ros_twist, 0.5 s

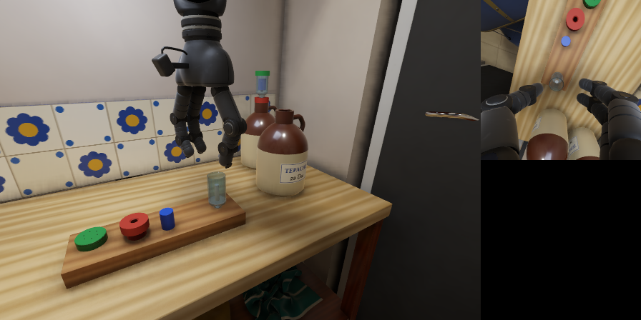R 469 237 150, 0 0 -100, 34 94 0, 64, tips 0 -44 177, 15 42 178, -15 42 178. Base. Head 23 21. Camera 139 35 278, 86 36 -36, 39 -92 0

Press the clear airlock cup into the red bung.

twist: {linear: {x: 0.002, y: -0.009, z: -0.005}, angular: {x: 0.00, y: 0.00, z: -0.05}}
gripper: {position: 0.064}
thumb: {thumb_x: 0.000, thumb_y: 0.000, thumb_z: 0.000}
index: {index_x: 0.000, index_y: 0.000, index_z: 0.000}
middle: {middle_x: 0.000, middle_y: 0.000, middle_z: 0.000}
cmd_vel: {linear: {x: 0.000, y: 0.000}, angular: {z: 0.000}}
head: {pan: 0.00, tilt: 0.00}
